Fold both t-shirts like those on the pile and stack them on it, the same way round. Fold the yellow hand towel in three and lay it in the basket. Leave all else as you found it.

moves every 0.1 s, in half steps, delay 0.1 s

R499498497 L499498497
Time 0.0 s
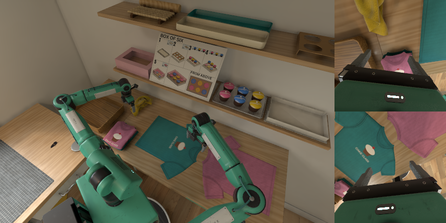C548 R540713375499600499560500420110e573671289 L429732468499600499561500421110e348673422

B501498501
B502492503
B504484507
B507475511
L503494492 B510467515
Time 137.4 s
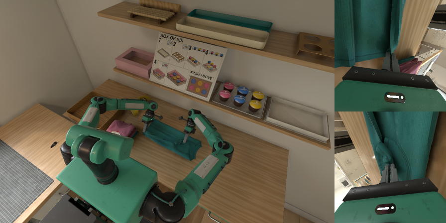C548 R530762407467577445539564566004e568692349 L455765433468577445461436434003e385696441

hold
hold
hold
L500498500
hold
R499498497500500500509 L501498498500500500510
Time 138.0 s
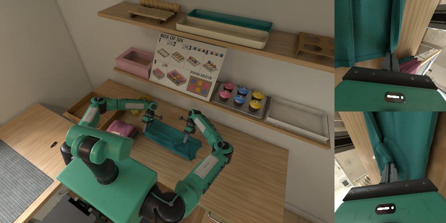C548 R530762407467577445539564566004e568692349 L455765433467577444461436434003e385696441

R500498500 L501496498
R501496503500500500518 L502496501500500500512
R503496505e489496515 L503496503
R501498509 L506496508
R504498514503500499500 L508496513505500497500
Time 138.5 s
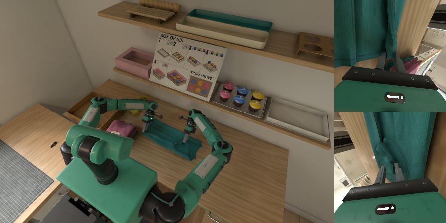C548 R531762408467577445539564566026e567692350 L455764433467576444461436434025e386696441

R504498518506500496500 L513498519508500496500
R506498525506500496500 L518498523508500496500
R506500532506500496500 L523498527505500497500
R507502536508500496500 L522498530506500496500
R505500535508500496503 L520498528506500496503e529494501
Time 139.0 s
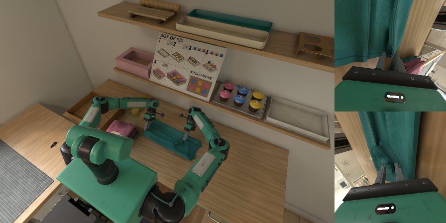C548 R532762414469579448541561568026e563691353 L459764439469580448460439431025e389696442

R501498530508500496500 L515498520508500496500e520488503
R496496524508498496500 L511496512509498497500e510492501
R494492519513488500500 L504490501515488499500
R490486518516478503505 L500484494521478501506
R486480516517474506500e491484509 L495476490523472501500
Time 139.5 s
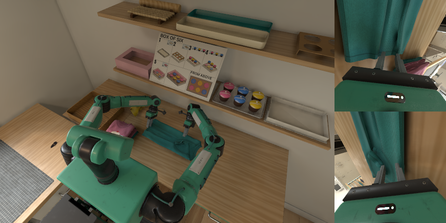C548 R532762422473584453539555574029e559691358 L463764444473584453460446426028e391693442

R484474516517474506503e494480506 L496470488523472501500
R484472516519476506500e495482509 L494470487523472501500
R482474517519476506503 L494472485523472501506
R478480516517474506500 L494476485523472501500
R473488516517472506500 L494484485523472501500
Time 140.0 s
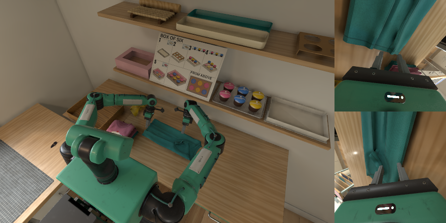C548 R528756427478589461518543588040e559685358 L462757442482592466482463409040e382687443

R468492519518470504500 L494490487520470498500
R463496523518468502500 L494496487516468495500
R453498527516466501500 L496498488515466494500
R446500530516466501503e460496531 L496498488516466495503
R440500535517466499500 L496498488516466495500e482492498
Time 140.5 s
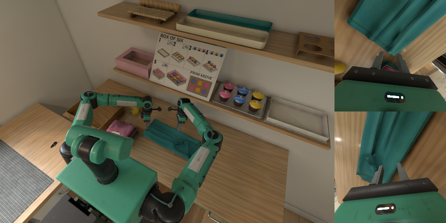C548 R519754433484594470491529595040e555685361 L460755439491597479508480402040e374685442

R437500536517466499500 L496498486516464495500
R437498538517466499500 L496498486515464494500
R437500538516466501500 L496500486514466496500
R437500538516466501500 L497498489516466497500
R440500535516466501503 L497498489516466495503
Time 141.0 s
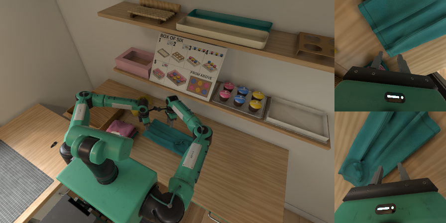C548 R502755443492598480462516591043e543684369 L459755436499600492538492408043e368684441

R444500530518466502500e460498518 L497498491516466495500
R449500527516468501500 L499498491514466496500
R453500527513470498500 L501498492510470495500
R456502525509472497500 L501502492506472496500
R456502523507474498500 L497502495504474495500
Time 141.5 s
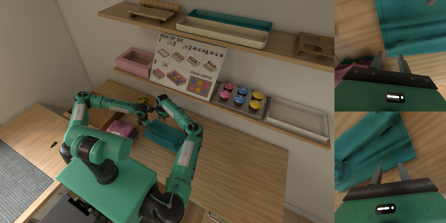C548 R488755452496600491436504577046e532684374 L459755434503600505563502423046e366684440

R457504522507474498500 L500502494504474495500
R460504520507474498500 L500502494504474493500
R465504516507474498500 L500504494504474495500
R475502511509474499500 L499504496504474495500e500500500
R485500506507476498500 L501502496504476495500
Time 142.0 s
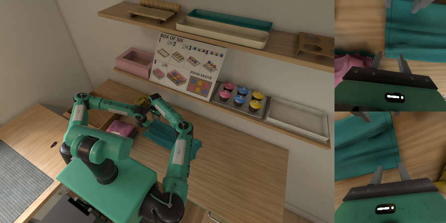C548 R477757458499600497420501560046e520685377 L458757433506599510580501440046e364686440

R493498502505486497500e485494506
hold
hold
L501498496500500500500
L501498496
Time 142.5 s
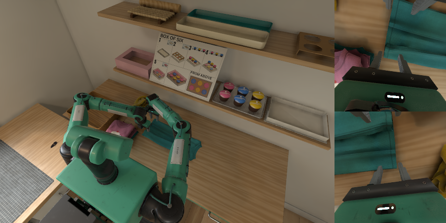C548 R474757459501600500414500551046e519684378 L458757433507599512586500449046e364686440

hold
hold
R502496494
hold
hold
hold
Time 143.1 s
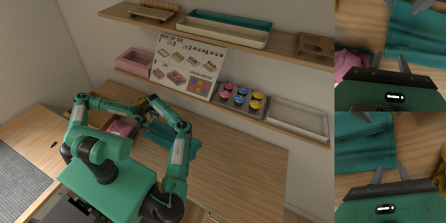C548 R475757459500600500414500551046e519684378 L458757433507599512586500449046e364686440

R520498473501510503497
R540498448503522503493
R561498432505528504500
R563498426503528503497
R564498422503526503500e599488451
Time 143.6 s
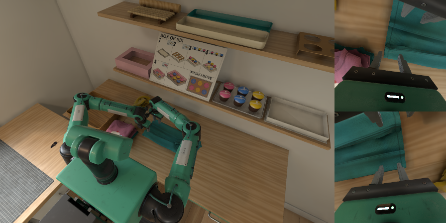C548 R482757451499600502421498561039e534683373 L458757433507599512586500449046e364686440

R563498420503526503496e594486447
R566500416503528503500e591488442
R568502415501528503497
R569500418503526503500
R567498419503526503496
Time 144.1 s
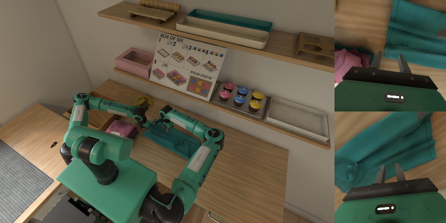C548 R499757431498600506438494578029e559680358 L458757433507599512586500449046e364687440

R563502420501526503500
R559502423501528503496e559494431
R556502428503528503500
R551500435504526501497
R545504441503526503500
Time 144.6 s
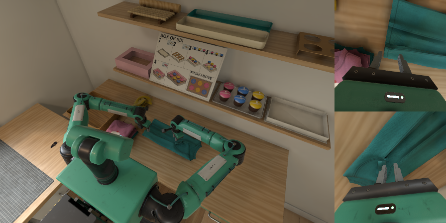C548 R515758412497599510459490591021e578678339 L458757433507599512586500449046e364686440

R538502449503526503496
R529502457503526503500
R520504465502526501500
R513512475502516501500
R509520480
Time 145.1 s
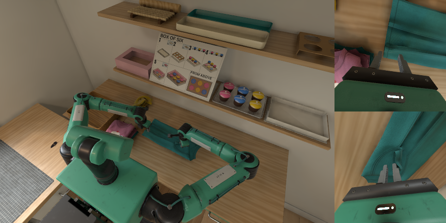C548 R525759400498599514481486597014e586679325 L458757433507599512586500449046e364686440

R508530484500500500500e503512492
R505536485e502516494
R504534489e501516496
R501526490500500500513e497514501
R500512500
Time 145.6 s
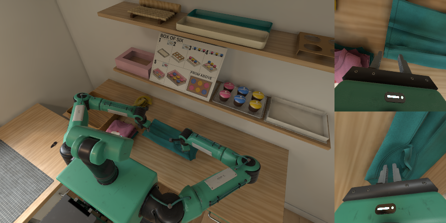C548 R527767396498599514484486598014e588683322 L458757433507599512586500449046e364686440

R497502508498500499525
R498498512
R497500514498500499514
R496498518498500499500
R497500516498500499514
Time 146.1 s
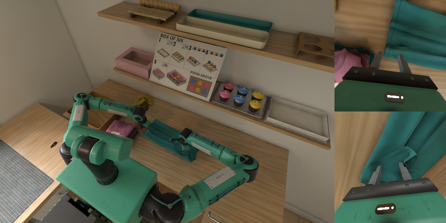C548 R527768398498599513484487598054e586683325 L458757433507599512586500449046e364686440

R497498516
R497500514500500500514
R497498516500500500500
R497500514500500500515
R497498516500500500500
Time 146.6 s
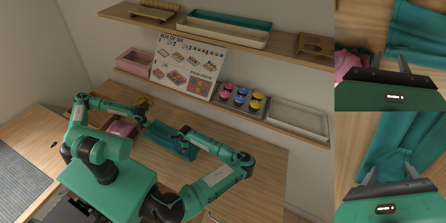C548 R526768403498599511484489598082e584683329 L458757433507599512586500449046e364686440

R497496516
R496480518498496499497
R496462518496492499500
R494450519496490499500
R492452518496490499497
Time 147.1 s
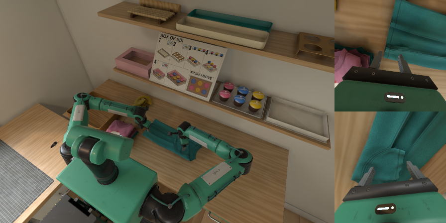C548 R525764407499600509481491598094e582682332 L459757433507599512586500449046e364686440

R486470523497486497500
R482486530497480497495e474492540
R472498535497478497500e467494548
R467498542497478497495
R457498547496478499500
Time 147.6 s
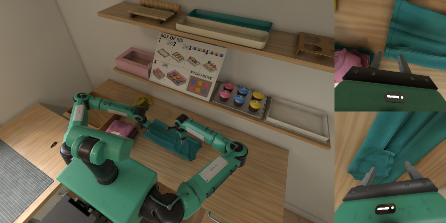C548 R521758414500600505467495594086e577678340 L458757433507599512586500449046e364686440

R451498551498478499495
R446500554499478497500
R443498557499478497495
R440498560497478497500e429504563
R437498561497478497495e419504566
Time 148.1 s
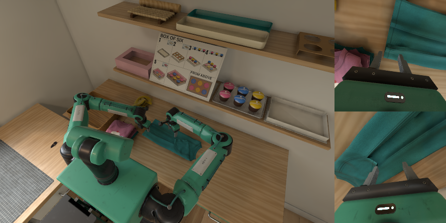C548 R508758428501600502449498586071e564680355 L458757433507599512586500449046e364686440

R436498561499478497500e420508558
R436500559498478499495e417514553
R441496558498478499500
R441498556499478497495
R443498553499478497500
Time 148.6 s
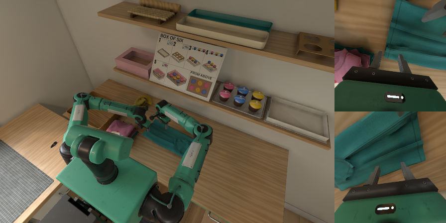C548 R491758444502600499433502574061e542681369 L458757433507599512586500449046e364686440

R446498548497478497495
R455496542497478497500
R461498535499478497495
R470498526499478497500
R477498518499480497500
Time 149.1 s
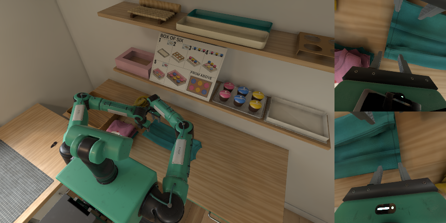C548 R478758456505600497420506559046e520684377 L458757433507599512586500449046e364686440

R488496511500488500500
hold
R501498496
hold
R501500496 L501500498
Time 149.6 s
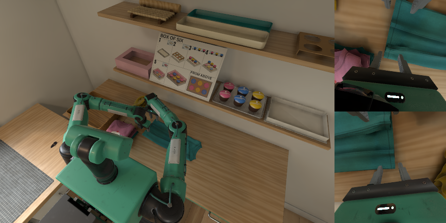C548 R474758459506600496414507551046e513685379 L458757433507599512586500449046e364686440

R503506497 L499510497498500499500
R504516495 L499520496494500498500
R506526494 L502528494494500498500
R506530494502498501500e499514497 L504530495494500498500
R504528493 L502530494494500500500
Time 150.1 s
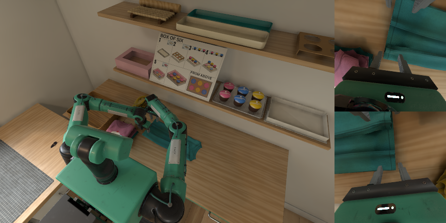C548 R475761459506600497414507551046e513687378 L458761433508599509586498449046e363688439

R504524495501500503500 L499528496494500500500
R501522496 L501522496496500499500
R501520496 L501520498
R499516496 L501514498
R501512496 L501510498
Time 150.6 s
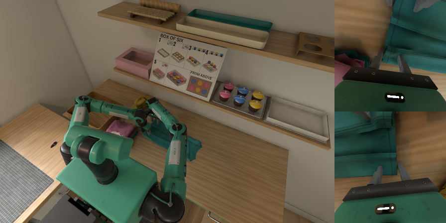C548 R476768459504600497414505551046e513691378 L459768432509599505586495449046e364692439

hold
R501500496
L501500498
hold
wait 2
R504500495500500500493 L501500496500500500492
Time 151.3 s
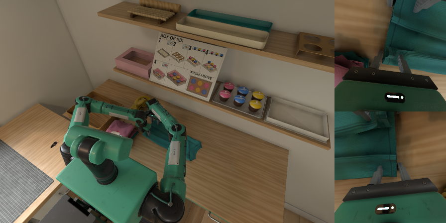C548 R476770459505600497414505551046e513692378 L459770432509599505586495449046e364693439

R504500493500500500490 L504500495500500500490
R506500494 L506500494500500500490
R506500496502500501490 L506500496500500500490
R506500494500500500490 L506500496
R506502494500500500496 L504500495502500501495
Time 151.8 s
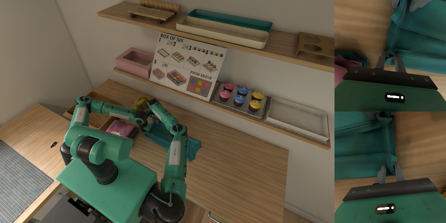C548 R477770458505600498414505551026e514692378 L460769432510599505586494449026e364693439

R506502494 L506500494
R506502494502500501494 L506502494499500502494
R509502492 L506502494
R508502494499500502494 L504502493500500500494
R506502494 L506500494
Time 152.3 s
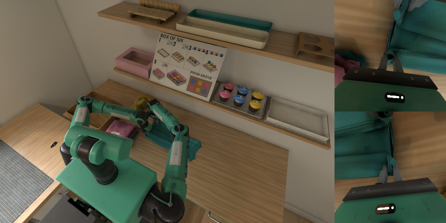C548 R478769457505600498414505551012e516691377 L461769431509599505586495449011e366693439

R506502494500500500496 L504502495500500500496
R507502492 L506502496
R509502492 L506502494
R509502492 L506502494
R508502494 L506502494
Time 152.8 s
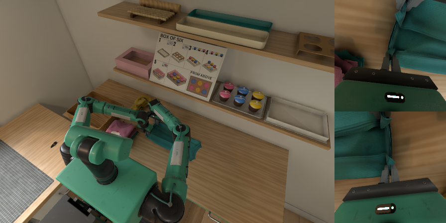C548 R479769457504600498414505551007e518691377 L462769430509599505586494449006e367693440

hold
R504502495
hold
hold
hold
R506492496506500500500 L502492494506500502500
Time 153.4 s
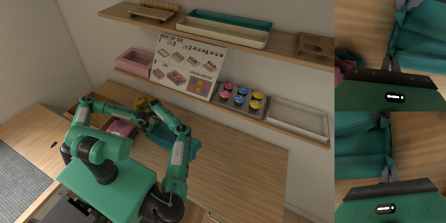C548 R480769456504600498414505551007e519691377 L462769430509599505586494449006e368693440

R506482494512500502500e534482494 L504482495512500502500
R507470492514500503500 L506470494516500503500
R505460491514500503500 L505462491516500503500
R505458491514500503500 L505460491516500503500
R508458490516500503500 L508460490514500503500e523478508
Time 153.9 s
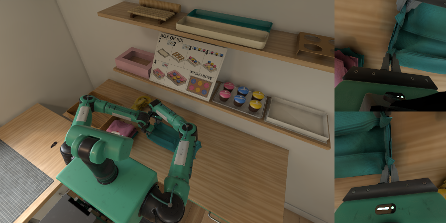C548 R481765456503600507414499551006e528686375 L463764429507599514586501449006e370691441

R513456485516502503500 L515458486514500503500
R523454480513502504500 L523454482516500503500
R532450475513500504500e559470473 L532450475516502503500
R537450470513500504500e564464466 L537450470515502505500
R540450467513502504500 L540450467515502505500
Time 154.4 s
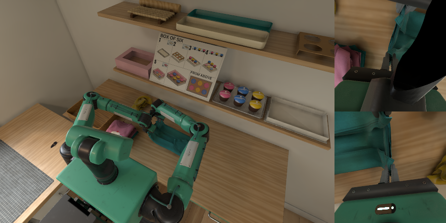C548 R485753452500598519414490551006e542679370 L468753426505596527585510449006e379686443

R540452469513502504500 L542454470516500503500
R534466473513500504500 L534466473514500503500
R525474481513500504500 L525474481514500503500
R513486487 L513484487509502503500
hold
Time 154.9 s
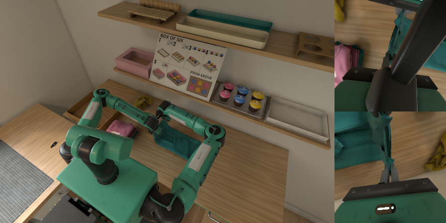C548 R495743446496595531416480550006e558673360 L477743420502592539585519450006e396681443

L499498497500500500500
hold
hold
hold
hold
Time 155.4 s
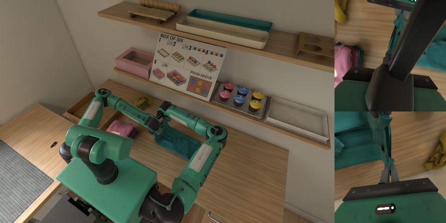C548 R495743446496595532416480550006e558672359 L478743420502591541584521450006e397680443

hold
R501498498502500501500
hold
hold
R499498497
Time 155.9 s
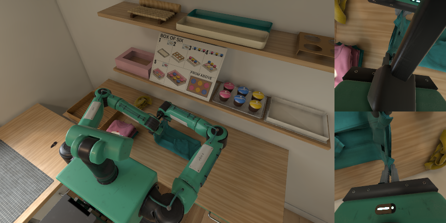C548 R495743446496594533416479550006e559672359 L478743419502591541584521450006e397680443

B500496500
B500485500
B499469500
B498455500
B498446500
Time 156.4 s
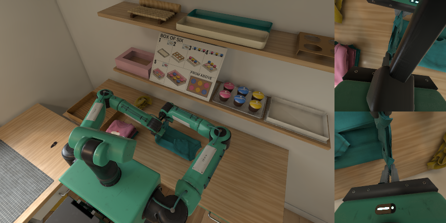C548 R501743442496595532416480550006e564672356 L484743416502591540584520450006e403680440

L504498493 B499442500
B499445500
B499454500
B499468500
B499484500
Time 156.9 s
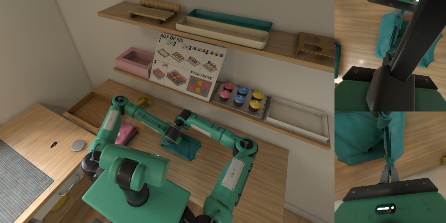C548 R526743427496594533416479550006e587672341 L508743400501591541584521450006e426681426

hold
hold
hold
hold
hold
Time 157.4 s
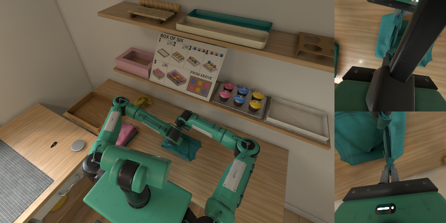C548 R526743426496594533416479550006e590672339 L509743400502591541584520450006e429681423

hold
hold
hold
hold
hold
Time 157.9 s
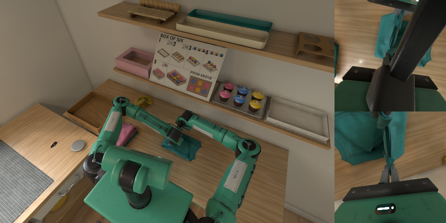C548 R526743426496594533416479550006e590672339 L509743400502591541584521450006e429681423

R512502489502500507500 L512502489502500507500
R523506482502498513500 L523504482504498512500
R535510476503498518500 L535508476505498516500
R536510474503498518500 L539512473505498516500
R536514474503498518500 L537514472503498516500e580488480
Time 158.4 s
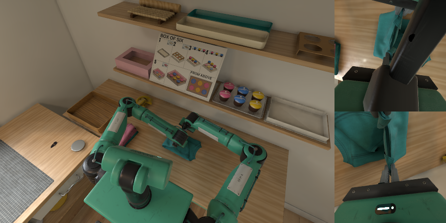C548 R532744423487593534418471549006e596676334 L514745397493590543582529452006e438681422

R533516475503496518500 L536516474503498516500e581468478
R531518477503498518500 L533516477505500516500e580464474
R530520480503498518500 L531518477505500516500e575474472
R525522483501496517500 L525520481504498514500e564484473
R522526484499494516500 L521526482502496513500e557494475
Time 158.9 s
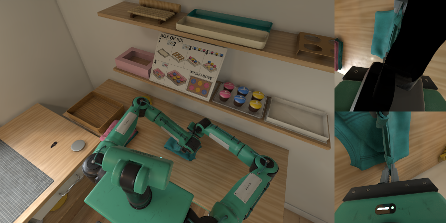C548 R540749417472589535422457546006e607683322 L523749391480586546578543454006e459675416

R518528485499494515500 L520530485502496513500e556494470
R518534485499494515500 L518532485502498513500e554502470
R517534487499494516500 L517532487502498513500
R514528490499496516500 L515530488502498513500
R509524492499496516500 L509526491502496513500e541518471
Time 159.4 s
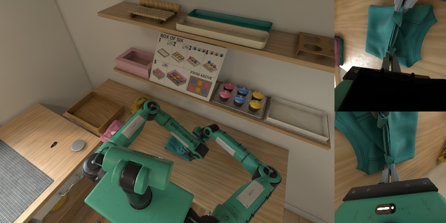C548 R546758414457585532427447543006e611693315 L529758388468582547573553457006e473675409

R504516495499494515500 L504520493502496513500e536506474
R501508496
L499504497501500503500
R498496499500500500500
L496498499
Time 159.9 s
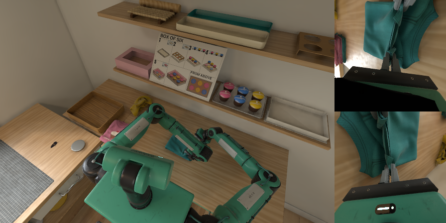C548 R547761413450581530430442541006e611698312 L530761386461579547570559459006e480677405

hold
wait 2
R496498501 L496498501
R495498503 L495496503
hold
hold
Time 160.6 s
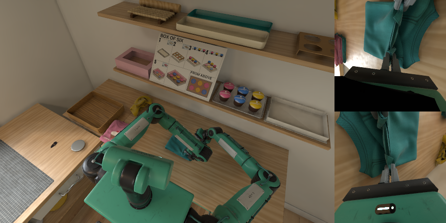C548 R547761413450581530430441541006e611698312 L530761387461579547570559459006e480677405

R496498499
hold
R499500496 L501500496
R507500492 L507500492
R513500487 L511502487
R515500488 L513500487
